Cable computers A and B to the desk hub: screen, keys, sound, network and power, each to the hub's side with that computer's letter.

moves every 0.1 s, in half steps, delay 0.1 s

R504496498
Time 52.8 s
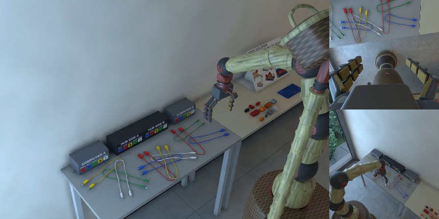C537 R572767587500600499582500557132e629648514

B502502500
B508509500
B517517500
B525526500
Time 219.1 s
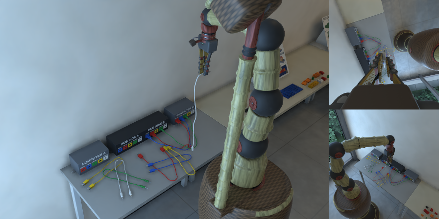C537 R552718611500600500546500411010e586624514

R506496504500470500500
R508498508500460500500
R508498508500460500500
R507498506499460498500
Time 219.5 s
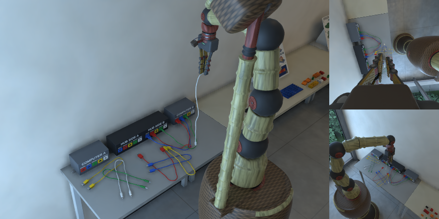C537 R552718612500600500560500420010e586624515

R507496506499460498500
R508496509500460500500
R512496512500462500500
R515498513500462500500
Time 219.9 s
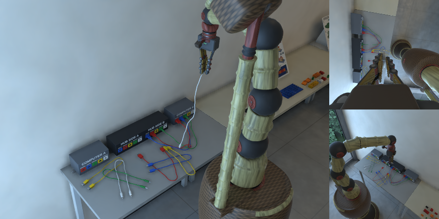C537 R553718614500600500580500440010e586624517

R513498514500460500500
R513496514500460500500
R512496512502460499500
R512496512502460499500
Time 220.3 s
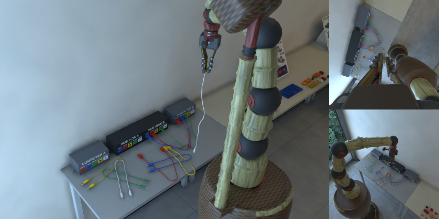C537 R555718617500600500593500464010e585625519

R512498512500460500500
R512496512500460500500
R511498515499460498500
R511498515499460498500
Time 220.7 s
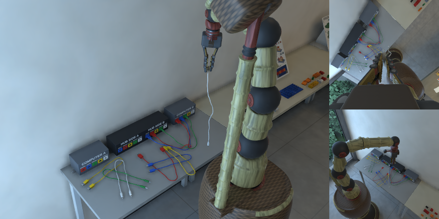C537 R558718620500600500600500491010e585625521

R513498514500462500500
R512496512500462500500
R514496511502460499500
R512496512502460499500
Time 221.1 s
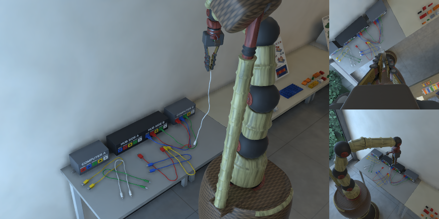C537 R560718624500600500598500518010e585625524

R512498512500460500500
R510498513500460500500
R511498515500460500500
R511496515500462500500
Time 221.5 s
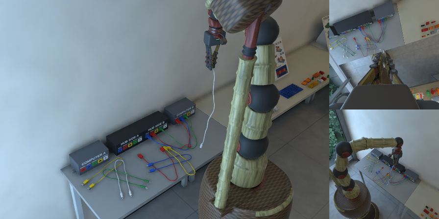C537 R562718627500600500589500545010e585626526

R512496512499462498500
R512496512501460497500
R512496512502460499500
R512496512500460500500
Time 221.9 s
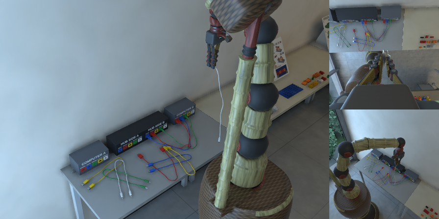C537 R564718630500600500574500568010e585627529

R512498512500460500500
R510498513500460500500
R510498513500460500500
R510496513500460500500
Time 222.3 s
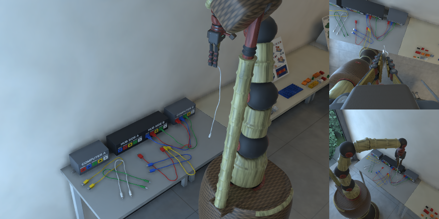C537 R566718633500600500552500586010e585627532

R512496512502460499500
R512496512502462499500
R512496512500462500500
R510496513499460498500
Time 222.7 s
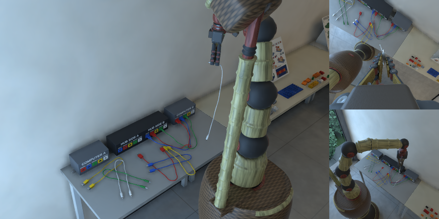C537 R568718636500600500526500596010e585628534

R510498513499460498500
R509498511502460499500
R509496511502460499500
R511496510500460500500
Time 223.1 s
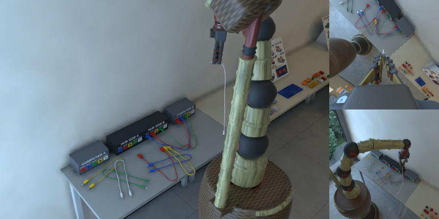C537 R570718640500600500499500600010e585629537

R512496512500462500500
R510498513500462500500
R510496513502460499500
R509496511500460500500
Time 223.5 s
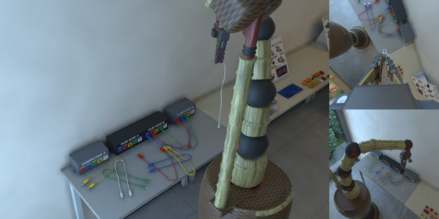C537 R572718643500600500472500596010e585629540

R509496511500460500500
R510496513500460500500
R510496513502460499500
R510496513502462499500
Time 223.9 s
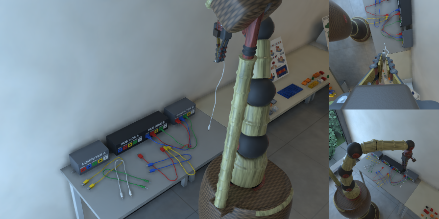C537 R574718646500600500446500584010e586630542

R511498510501460497500
R509502511499460498500
R509508511500460500500
R507516510500460500500
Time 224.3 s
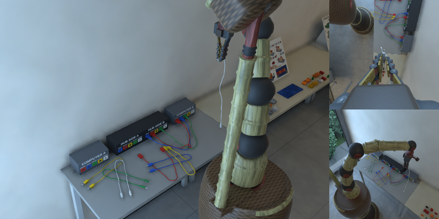C537 R576718649500600500425500566010e586631545

R507524506500460500500
R504530505500462500500
R503532503502462499500
R503536503502460499500
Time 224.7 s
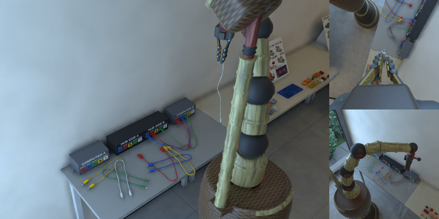C537 R578723651500600500410500543010e586633548

R503540497502462499500
R498544470500476500500
R490544443500490500500
R490528448
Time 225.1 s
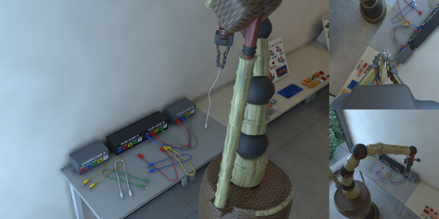C537 R578732651500600500402500520010e586634549

R494508472
R499496494
hold
hold
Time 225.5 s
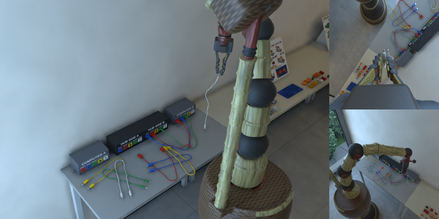C537 R577736644500600500402500519010e586632545

hold
hold
R499494492
R497494493
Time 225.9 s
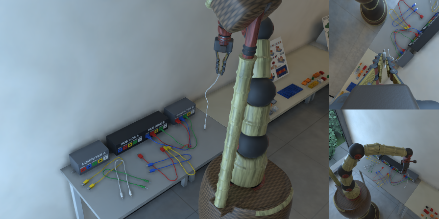C537 R577736644500600500402500519010e586632545

R498496495
hold
hold
R494522461500502500500
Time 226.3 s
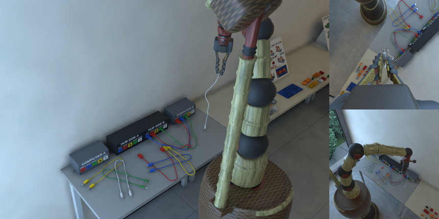C537 R577736644500600500402500519010e586632544

R485550426500508500500
R477570403500516500500
R476568410500524500500
R477566423500532500500
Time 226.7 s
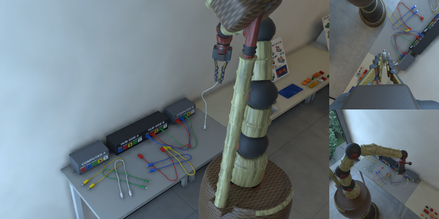C537 R574745633500600500403500524010e586630537

R477562438501538502500
R478552449499540503500
R479542457499540503500
R479536463500540500500
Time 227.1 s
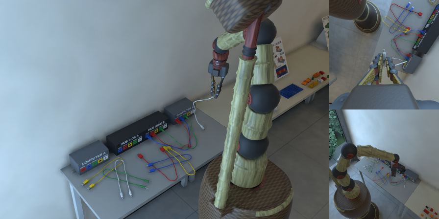C537 R570758619500600500412500547010e585630533

R478534466500540500500
R478532470500538500500
R478530475501538502500
R476526480501540502500
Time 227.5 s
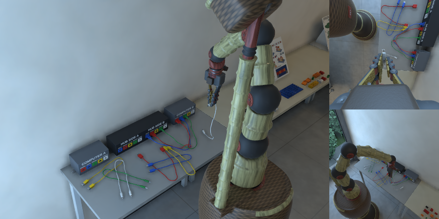C537 R566765613501600500426500567010e584631532

R477526482499540503500
R478524484500540500500
R478524484500538500500
R476524484501538502500
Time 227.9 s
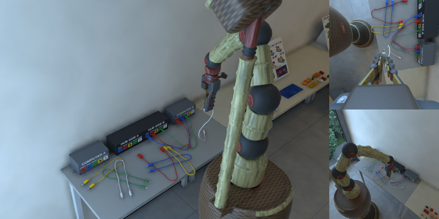C537 R560771609500600500450500587010e582632533

R477524486501540502500
R478522490501540502500
R478522494500540500500
R477520497500540500500
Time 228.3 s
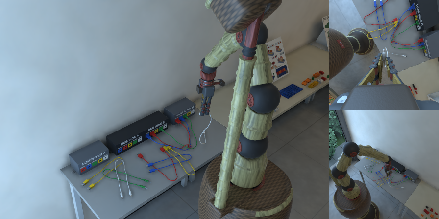C537 R556776607500600500473500596010e579634536

R477522497501540502500
R475522498501538502500
R477522497501538502500
R477520502501540502500
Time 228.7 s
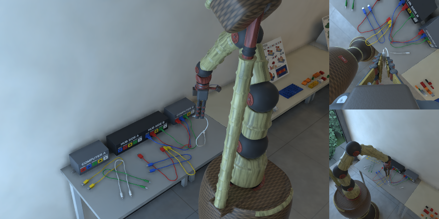C537 R551782606500600500503500600010e576636539

R477522502501540502500
R478522505500540500500
R477522508500538500500
R476522510501538502500
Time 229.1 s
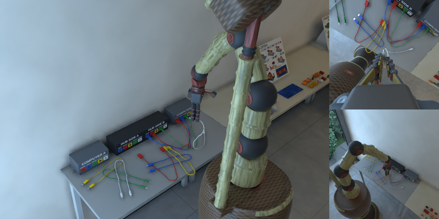C537 R546787607501600500531500595010e573638543

R478524510501540502500
R479524511501540502500
R480524513501540502500
R479526516501538502500
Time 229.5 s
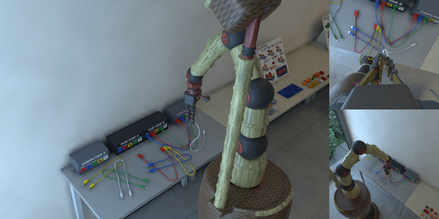C537 R541792610501600500555500583010e569642548

R478528520501540502500
R478532525500540500500
R478534529500540500500
R478538534501538502500
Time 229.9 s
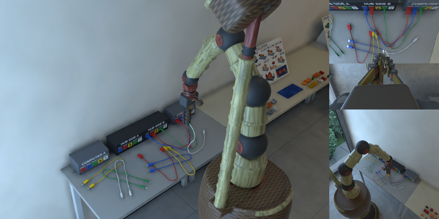C537 R536798614501600500576500565010e565647555

R477542538501538502500
R476554550501536502500
R474566561501532502500
R474576570
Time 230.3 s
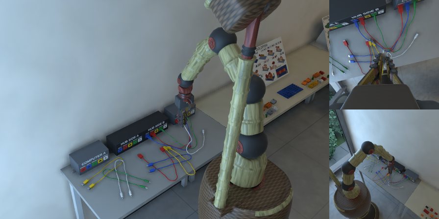C537 R531808622500600499591500542010e559655565

R474578575503504501500
R473576573503486501500
R473572568503474501500
R473566558503466501500
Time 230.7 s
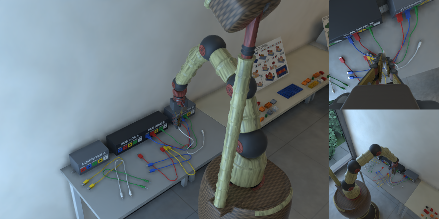C537 R525824637500600499593500538010e553671579

R474558551503462501500
R474554544503464501500
R475554542503472501500
R479550531503484501500
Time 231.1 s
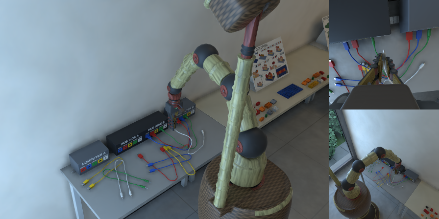C537 R519837648501600499581500558010e548686588

R484538522503492501500
R491518508
R498502501
hold
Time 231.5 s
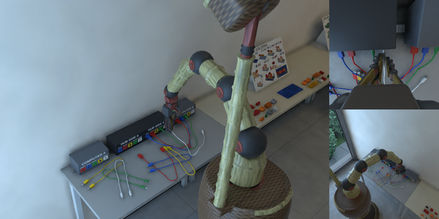C537 R516846653500600500577500564010e546695592

hold
hold
hold
R500498500
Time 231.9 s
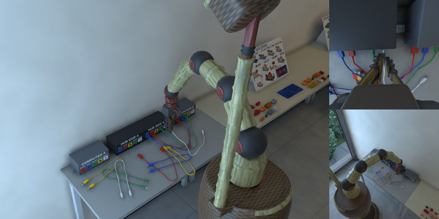C537 R516845653500600500577500564010e546695591

R501498502
hold
R503498501
hold
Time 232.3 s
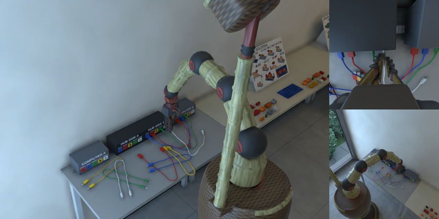C537 R516846653500600500577500564010e546695592

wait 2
R498496501
R495496504
R492496508
R491498510
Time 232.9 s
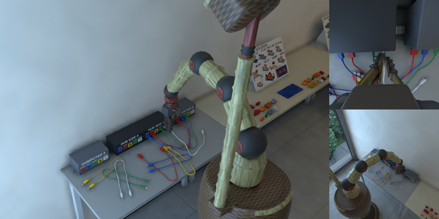C537 R515846654500600500577500564010e546696592

R490496513
R489496514
R483492521
R479492527
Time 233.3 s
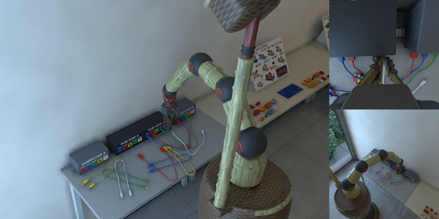C537 R514846655501600499577500564010e545698593

R479492527
R485492520
R493492510
R499494503
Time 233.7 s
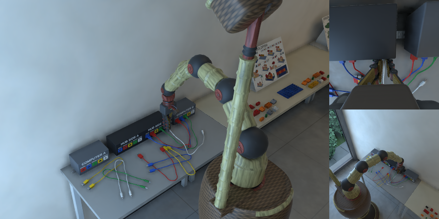C537 R513846657502600497577500564010e544701594

R504494498
R505494496
hold
hold
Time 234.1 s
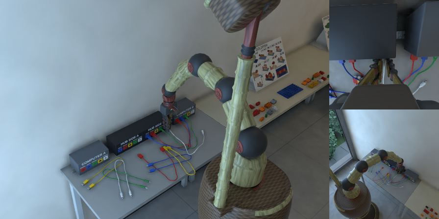C537 R513847657500600499576500565010e544699593

R503492497500500500510
R503492497500500500506
hold
hold
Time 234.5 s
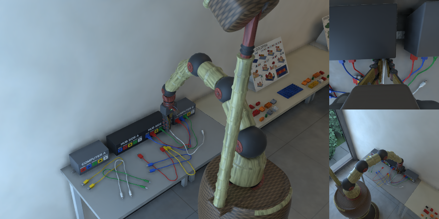C537 R513847657501600499576500565010e544698593

R503494497
hold
R502496499
R504480498
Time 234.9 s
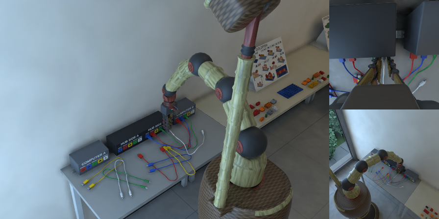C537 R513846656500600500576500564016e545698593

R510462498501504502500
R536450497501514502500
R568450496500524500511
R592464497500532500500
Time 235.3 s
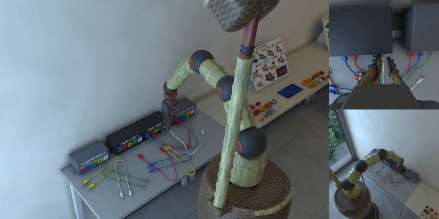C537 R515840656500600500579500562016e547693591

R603482496500534500500
R608496497498534501500
R608498497499532498500
R607498495499532498500
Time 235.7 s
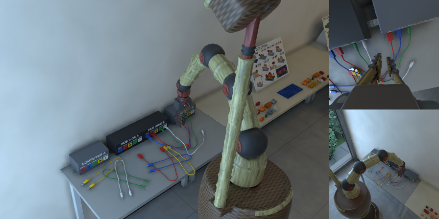C537 R532836656500600500589500545016e558686592

R606502493499532498500
R600508493500532500500
R587514495500530500500
R570518495499524498500
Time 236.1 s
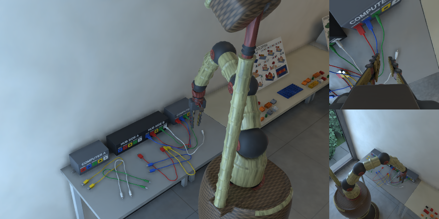C537 R556837655499600500598501521027e570683593

R552518495501518497500
R527510497501510497500
R509502496
hold
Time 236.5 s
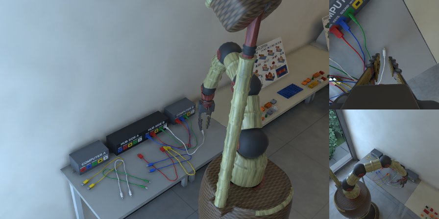C537 R567841655500600500600500508027e576685595

hold
hold
hold
Re497498512
R498494496
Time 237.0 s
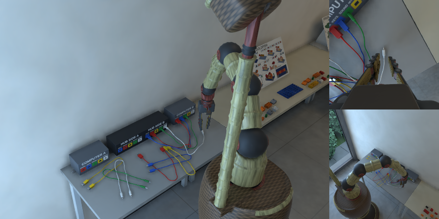C537 R567841655500600500600500507027e576685595

hold
hold
hold
R499512498500498500495
